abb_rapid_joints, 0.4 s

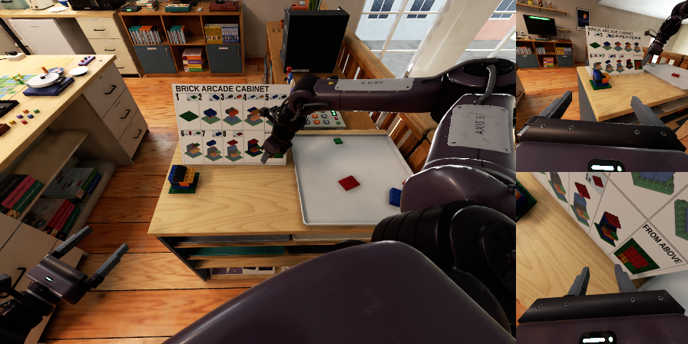R joints 109 68 -123 104 -54 -1 -76, 527 -325 94, 32 13 -94, 36 -93 0, 46. L joints 66 86 -113 117 21 23 -118, 461 199 130, 60 -78 -19, -79 -61 0, 110. Torso joints 770. Base. Head -31 51. Camera 120 -39 615, 54 -32 -78, -51 -86 0
T_ROB_R: MoveAbsJ [108.8,67.9,-122.6,103.9,-54.1,-1.5,-76.3], vmax, fine, tool0;
T_ROB_R: g_MoveTo 46.5;
T_ROB_L: MoveAbsJ [65.8,86.3,-113.2,117.0,21.4,22.7,-118.4], vmax, fine, tool0;
T_ROB_L: g_MoveTo 110.0;
Set_torso [769.8];
Set_base [0.0,0.0,0.0];
Set_head [-30.6,51.1];

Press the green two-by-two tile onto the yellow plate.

T_ROB_R: MoveAbsJ [107.9,82.0,-121.8,101.1,-51.9,-3.8,-81.9], vmax, fine, tool0;
T_ROB_L: MoveAbsJ [65.9,86.2,-113.2,116.9,21.4,22.7,-118.4], vmax, fine, tool0;
Set_head [-30.5,51.1];
